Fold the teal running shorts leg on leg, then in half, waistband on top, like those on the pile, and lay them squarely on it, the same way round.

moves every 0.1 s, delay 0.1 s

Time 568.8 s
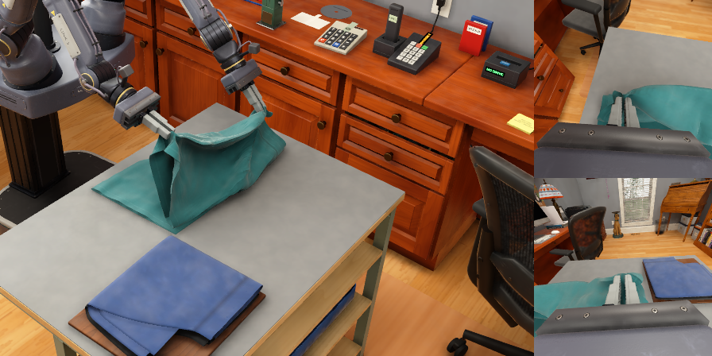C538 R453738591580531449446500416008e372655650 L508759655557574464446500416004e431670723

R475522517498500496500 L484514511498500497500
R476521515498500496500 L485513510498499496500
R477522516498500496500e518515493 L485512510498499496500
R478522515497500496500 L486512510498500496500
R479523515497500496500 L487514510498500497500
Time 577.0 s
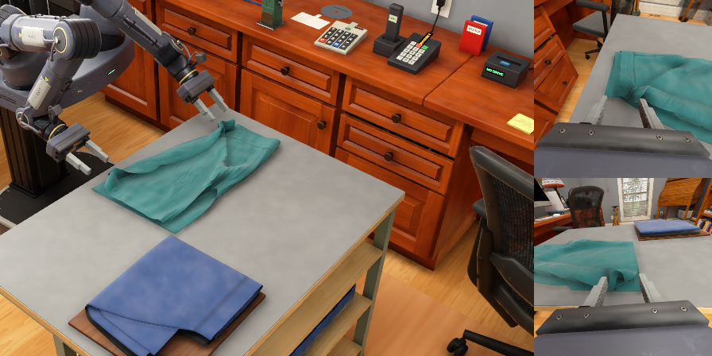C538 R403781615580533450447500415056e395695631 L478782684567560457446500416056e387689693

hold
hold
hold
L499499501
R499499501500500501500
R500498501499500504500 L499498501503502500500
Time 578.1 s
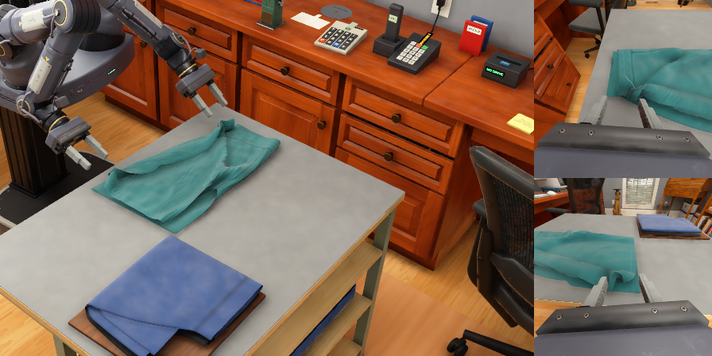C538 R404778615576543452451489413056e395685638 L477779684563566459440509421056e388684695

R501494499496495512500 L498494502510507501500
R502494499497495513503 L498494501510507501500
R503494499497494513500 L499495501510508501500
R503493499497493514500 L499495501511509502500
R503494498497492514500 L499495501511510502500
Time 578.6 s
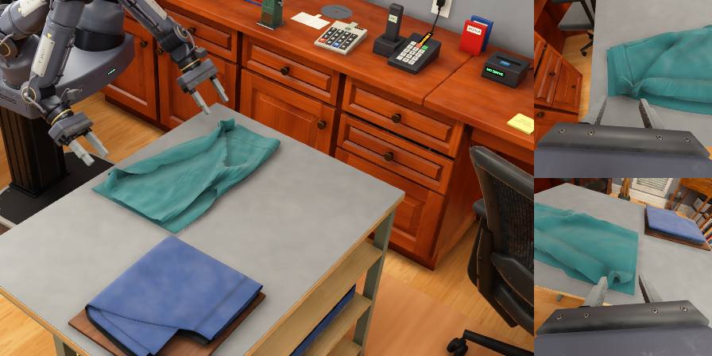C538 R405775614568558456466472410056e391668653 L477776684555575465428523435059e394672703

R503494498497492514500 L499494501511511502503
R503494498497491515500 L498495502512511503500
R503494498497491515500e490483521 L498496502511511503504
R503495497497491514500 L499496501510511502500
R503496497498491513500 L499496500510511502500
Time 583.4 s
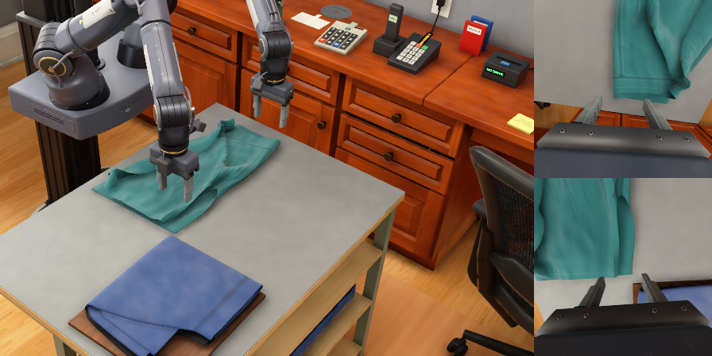C538 R458770576500600500584500446065e436671641 L515770660500600500416500554073e490675726

R499502500 L500503500 B501500500
R500507500 L501507499
R499510501 L500509499
R497510502 L499509500
R495511502 L498511500
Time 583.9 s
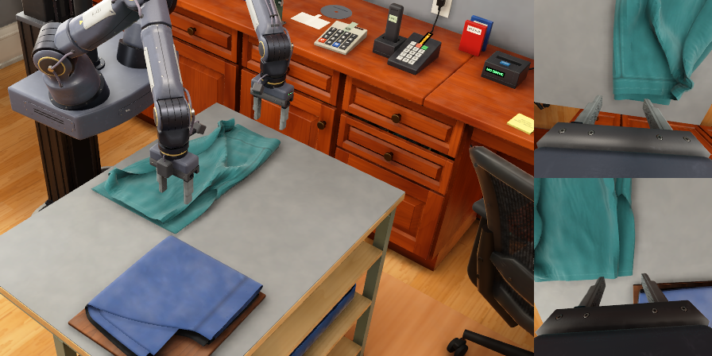C538 R457773577500600500584500446065e437672640 L514773660500600500416500554073e491677725

R496513502 L499513500
R496514502 L499515499
R496515502 L499515499
R496515501 L498515500
R496515501 L499514500
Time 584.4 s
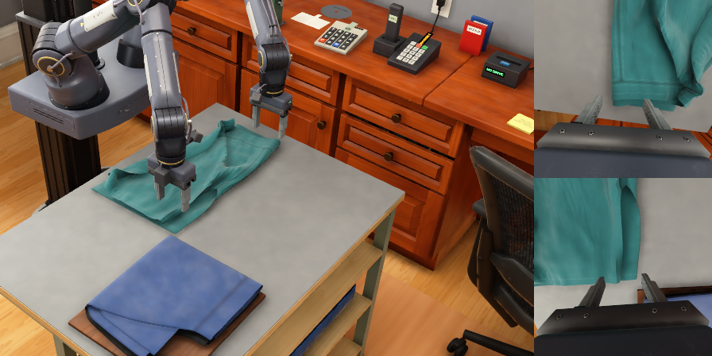C538 R456781577501600500584499446065e439675638 L514781660500600500416500554073e493681723

R496514502 L499514500
R496513502 L499514499
R496512502 L499512499
R497510502 L499510500
R498509502 L499509500
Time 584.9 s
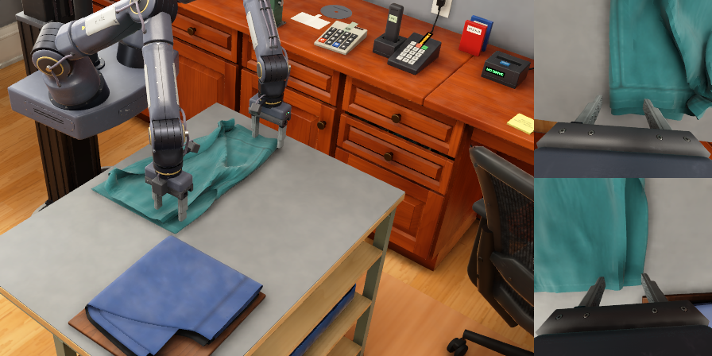C538 R454788578501600500584500446065e440678636 L514788659500600500416500554073e494685721

R498507501 L499507500
hold
hold
hold
R499500501 L500500501
R499501501 L500501501
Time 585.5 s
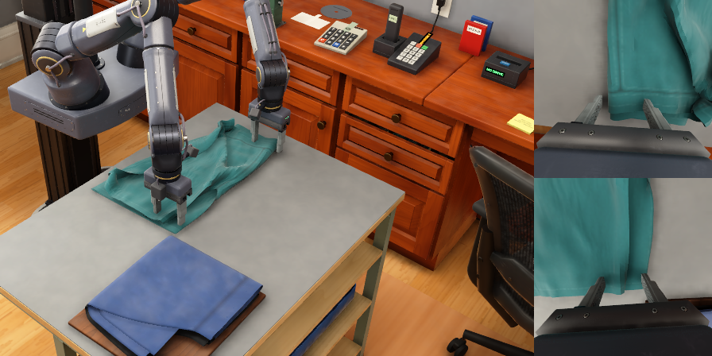C538 R453791578501600500584499446065e441679636 L514790659500600500416500554073e494686720

R500502500 L499502501
R500501500 L499502500
R499501501 L499502500
R499502501
L499501501
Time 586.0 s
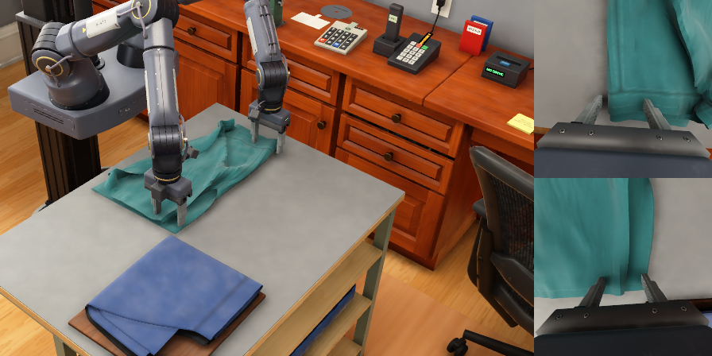C538 R453792578501600500584499446065e441680635 L514792659500600500416500554073e495686719

R500501500 L500502501
R500501500
hold
R499500501500500500497
R499499501500500500509
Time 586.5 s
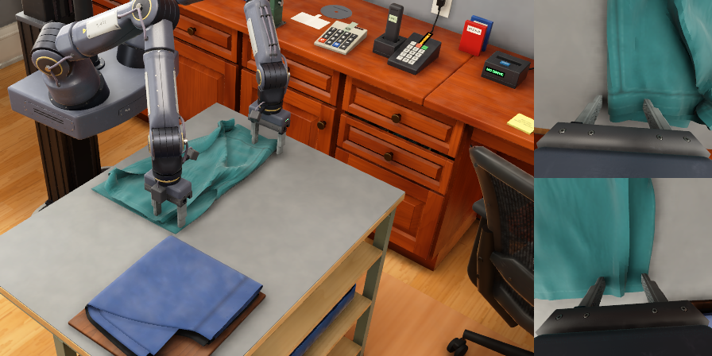C538 R453793578501600500584500446065e441681635 L514792659500600500416500554073e495687719

hold
hold
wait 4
R500500500 L499500500
hold
R501500500 L501500499
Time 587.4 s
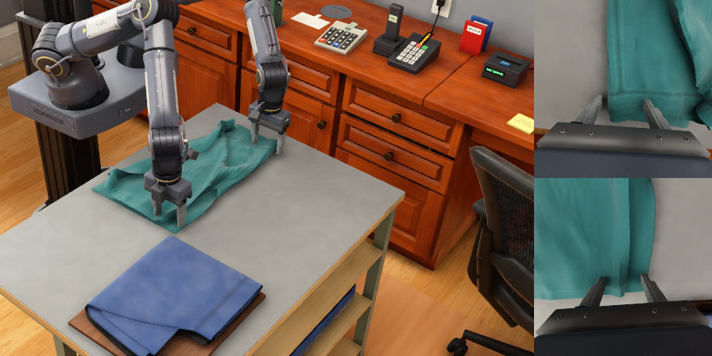C538 R453792578500600500584500446064e441681635 L514792659500600500416500554073e495687719

R503500498 L503500498
R504500497 L504500498
R504500498 L504500498
R503500498 L504500497
R504499497 L504500497
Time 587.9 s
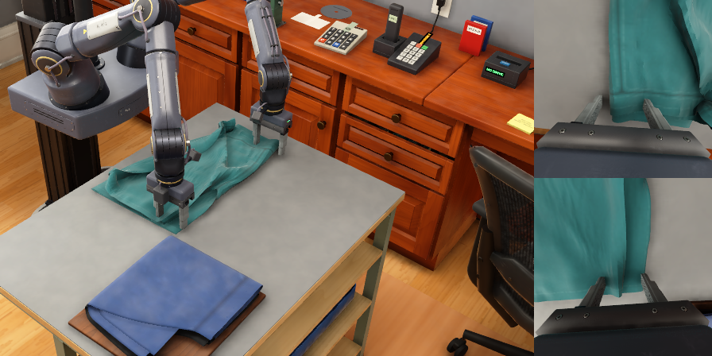C538 R455793577500600500584500446064e442682635 L516792658500600500416500554073e495688718

R504499497 L504500497500500499500
R504500498 L504500497
R504500498 L504500498
R504499497 L504500498
hold
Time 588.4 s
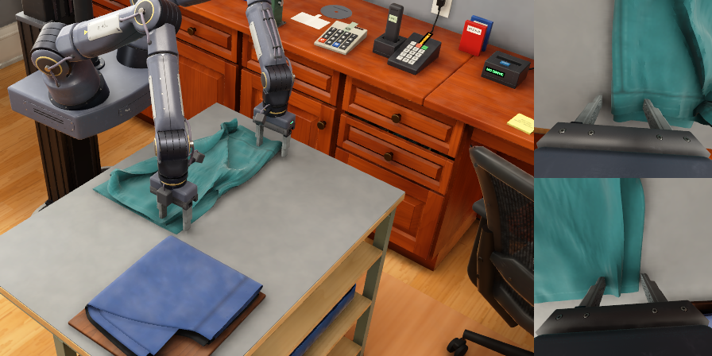C538 R457793576500600500584500446064e443683634 L517792656500600500416500554073e495689717

R500500500
L500500500
hold
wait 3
R499501500500500501500 L500501500500500500500
R499502500501500502500 L500502500500500501500
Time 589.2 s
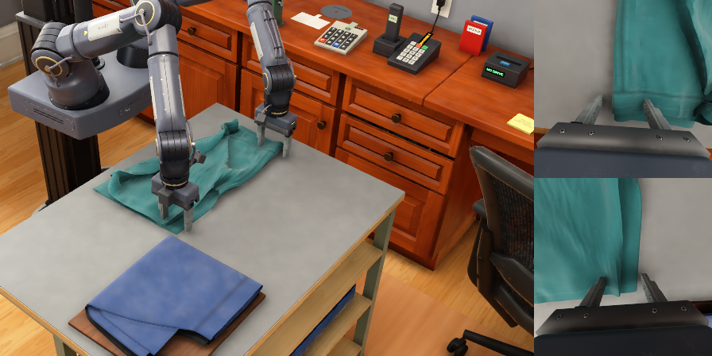C538 R458793575500600500584500446064e443684634 L518792656500600501416499554073e495690717

R499503501502500503500 L499503500500500502500
R499503501502500503500
R499502501501500502500 L499502501501499501500
hold
R499502501 L499502500500500499500
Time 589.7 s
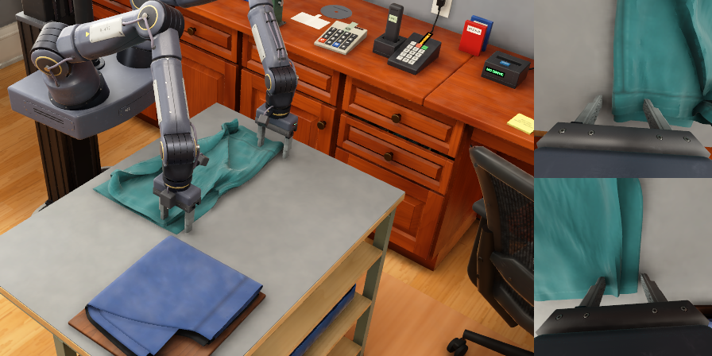C538 R458793575495600503584506446064e444687634 L518793656496600502415496553073e496692716

L499502500
hold
hold
R499503501
hold
R499502501
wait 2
R499502501500500500494 L500503500499500500493
R498502501
R498503501500500499489 L500502500499500499487
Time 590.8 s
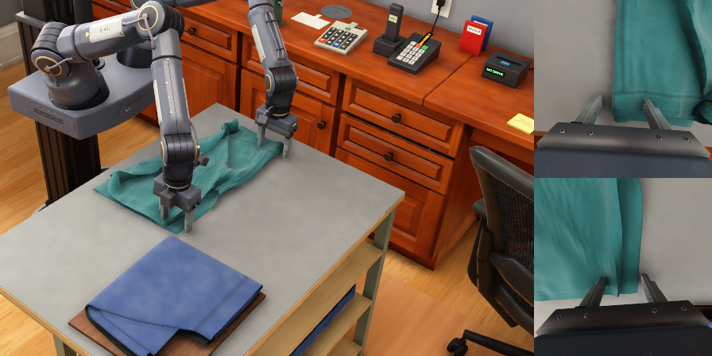C538 R458793575495600503584506446064e444687634 L518793656496600502416496554073e496692716

R497503502 L501502500
R498502501499500500492 L502502499499500499486
R498503501
R499503501499499499495 L501502499500500499493
L501502499
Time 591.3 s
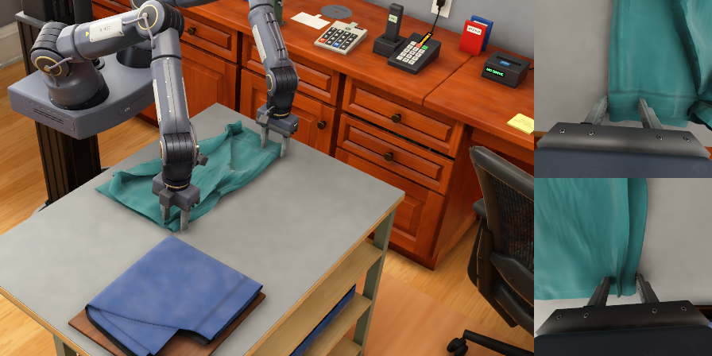C538 R457793576494600503584506446042e444687634 L519793656496600502416496554048e496692716

R499502501500500499494 L502503499499500499494
hold
R499503501500500499495 L502502500499500499493
R498503501 L502502499
R498503501499500499494 L502502499500500499494
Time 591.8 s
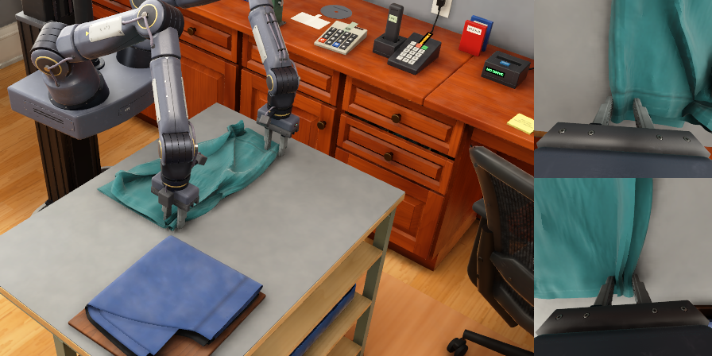C538 R456793576495600503584506447032e444686634 L519793655497600502416496554036e496693716

R498502501
R498503501500500500494 L501503500500500499493
R498503502 L502502499
R498503502500500500494 L502502499499500499494
R497502502
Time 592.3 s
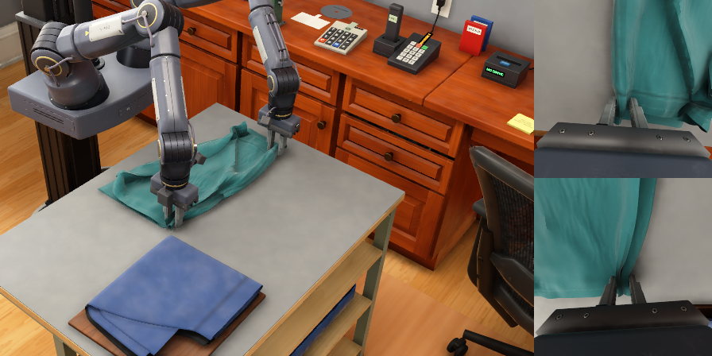C538 R456793576495600502584506447021e444686634 L520793655497600502416496554024e496693715

R497503502500500499494 L501503500499500500492
R497503502 L502502500500500500500
R498503502500500500497 L502503500500500500495
R498503502
R497502502 L501502500500500499495
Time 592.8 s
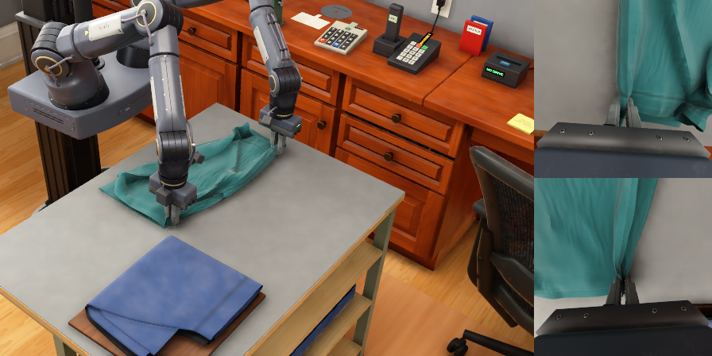C538 R455793577495600502584505446006e444685635 L521792654497600501416496554010e496694715

L502502500500500499495
R497503502
hold
hold
hold
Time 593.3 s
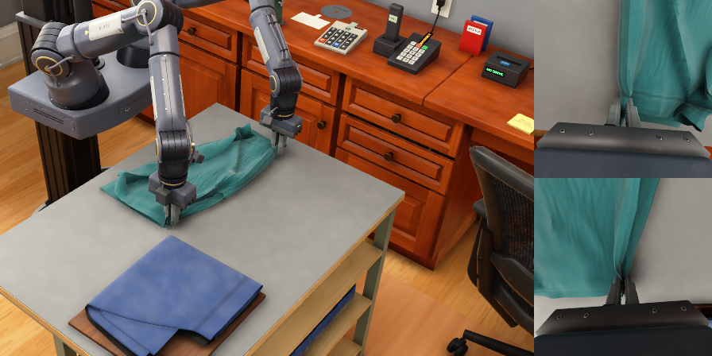C538 R455793577496600502584505446006e444685635 L521792654497600501416497554008e496694715

R498502502
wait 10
R499499501 L501498501
R499496500501500499500 L501493501500499499500
R500492500 L501489501
R501488499499500499500 L500485501499500498500
R502486499498500498500 L501483500499500498500
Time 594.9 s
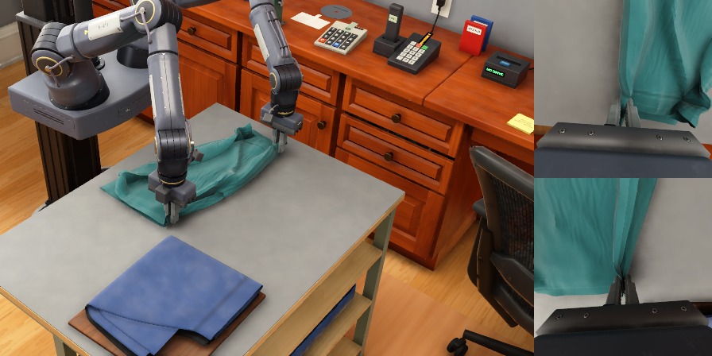C538 R455790577497600502584504446006e443683635 L522789654498600501416498553008e495691716

R503485498 L502481500499500498500
R503484497499500498500 L502480499499500498500
R504484497498500498500 L502479499498500498500
R505482498498500497500 L502478499498500497500
R506481497498500497500 L503477499498500497500
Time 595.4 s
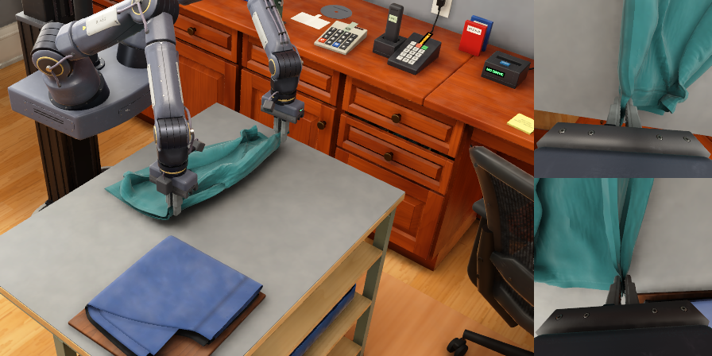C538 R458782576501600500584499446006e440678638 L523778653502600498416503553008e493684719

R506480496498500497500 L503476498498500497500
R506479496497500496500 L504475498498500497500
R507478496497500496500 L504474498498500496500
R508477495497500496500 L505473498498500496500
R509477495497500496500 L505473498498500496500
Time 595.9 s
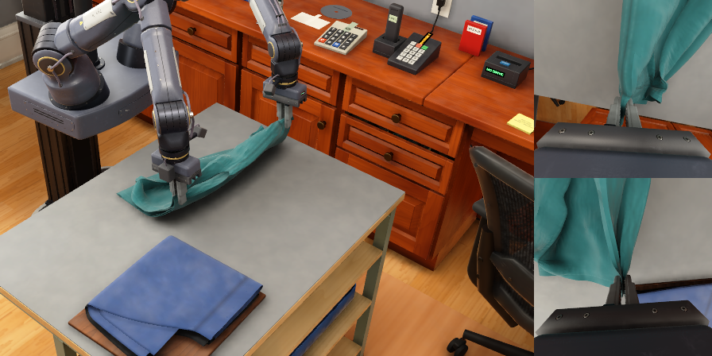C538 R462771573507600495584491447006e437672640 L525765652509599495416510553008e490677721

R509477495497500496500 L506473498497500496500
R509476494497500495500 L506472497497500495500
R510476494497500495500 L506473496497500495500
R511475493497500495500 L507472496497500495500
R511476493497500495500 L508473496496500495500
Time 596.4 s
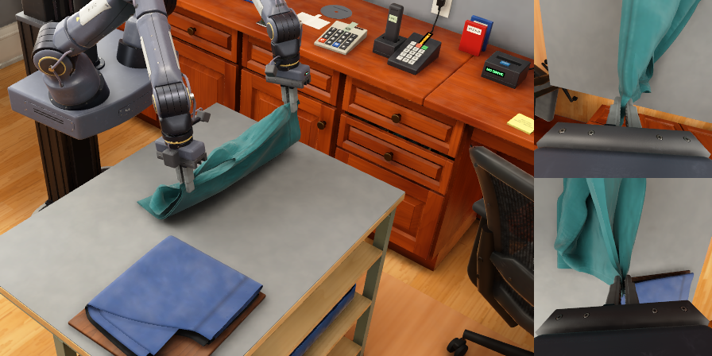C538 R467759570516598490583481447006e433667642 L529751650517598490417519553008e486671724

R512475493496500495500 L508473496496500495500
R512475493496500495500 L508474496496500495500
R513475492496500494500 L509474495496499494500
R512477492496500494500 L509475495497499494500
R513478492496500494500 L509476495497500494500
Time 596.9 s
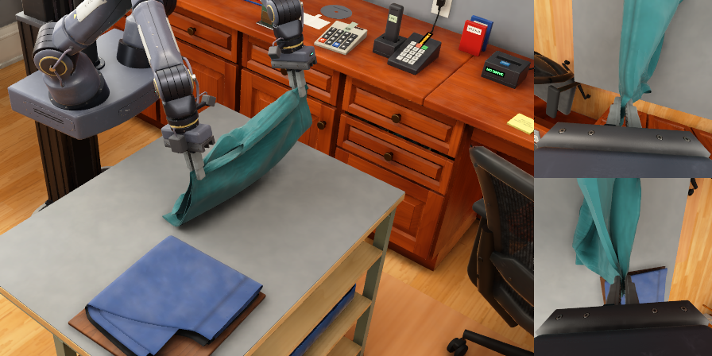C538 R474747566526595484580470449006e430663643 L534738647526595484419531551008e483667725

R513479492497500495500 L509477495496500495500
R513479492497500495500 L509478495496500495500
R512481492496500495500 L510479495496500494500
R513481491496500494500 L510481495496500494500
R513482492496500494500 L510482495497500495500
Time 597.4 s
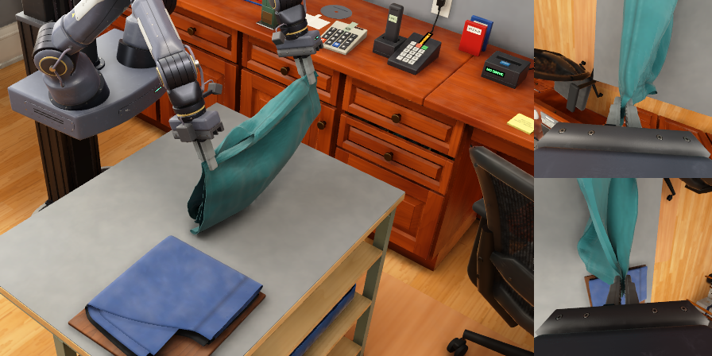C538 R482736561535591478577459451006e428662643 L539727644535591478423542548008e481665726

R513484492497500495500 L510483494497500495500
R512485493497500495500 L509484494497500495500
R512486492497500495500 L509485495496500495500e502502499
R512486493496500495500 L509487495497500495500e503503499
R512488493497500496500 L510488496497500495500
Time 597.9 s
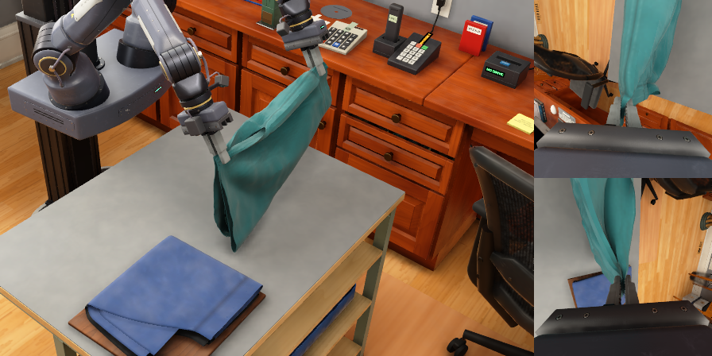C538 R489729557543586473573450454006e428662641 L545720641543586473427551546008e481665725

R511490494497500496500 L509489495497500496500
R510491494497500496500 L508490495497500496500
R509491494497500496500 L508492495497500496500
R508492494498500497500 L507493496498500496500
R508494495498500497500 L507493497498500497500
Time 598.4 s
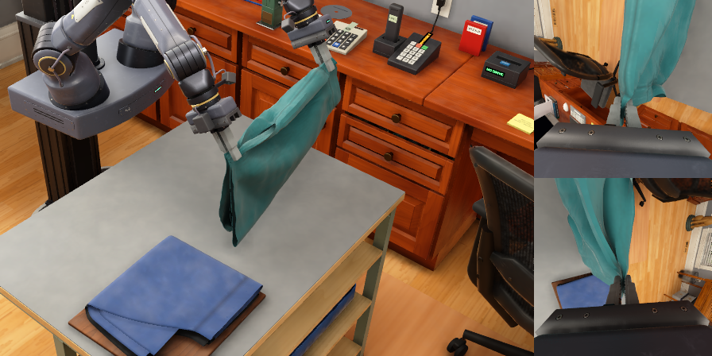C538 R494725553548582470570443456006e429663639 L549715638548582469431557544008e481666724

R508495496498500497500 L506494496498500497500
R506495496498500497500 L506496497498500497500
R505495496 L505496497498500497500
R504496497499500498500 L504496499
R503498499 L502497500
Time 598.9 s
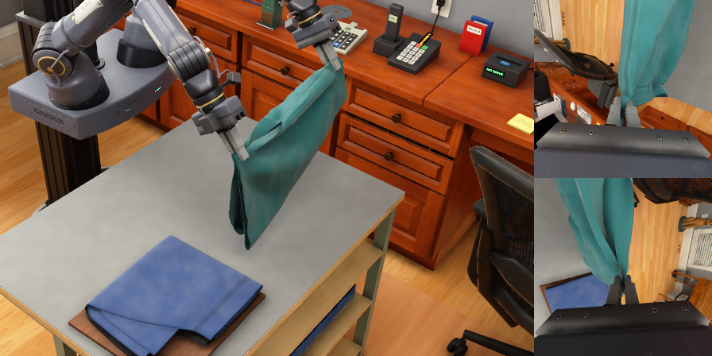C538 R498723551551580468567440457006e430665638 L553714636552579467433561542008e482666723

hold
hold
hold
hold
hold
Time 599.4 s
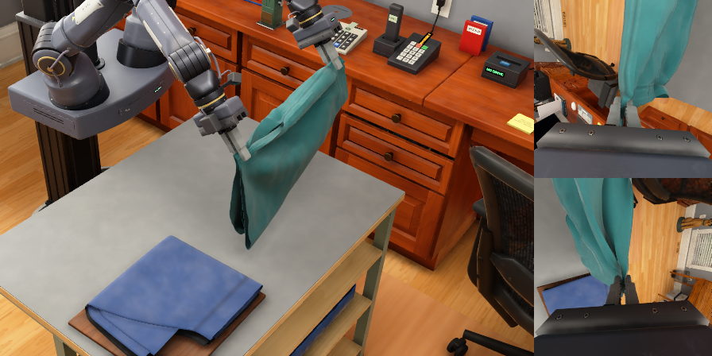C538 R499723551552579468567439458006e430665638 L553713636552579467433561542008e482667722

R499498501499500500500
hold
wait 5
R497503502 L498503501
R496508503499501500500e498499500 L496508502
R495511503e498498500 L495511504500500499500
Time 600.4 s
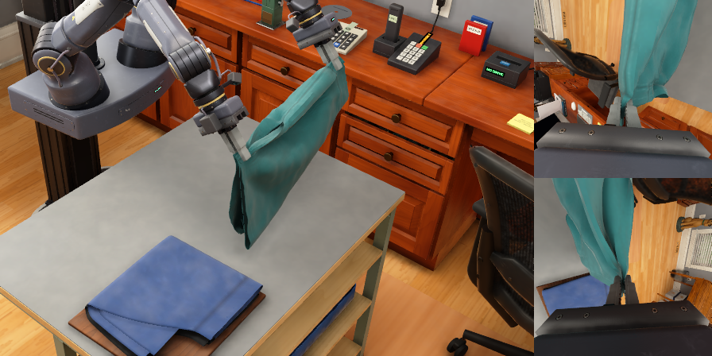C538 R498724551552579467567439458006e429664638 L553715636552579467433561542008e482667723

R494510503e499499501 L494510505
R493510504 L493510504
R493511505 L493512504
R492511505 L492511505
R491510506 L491510506
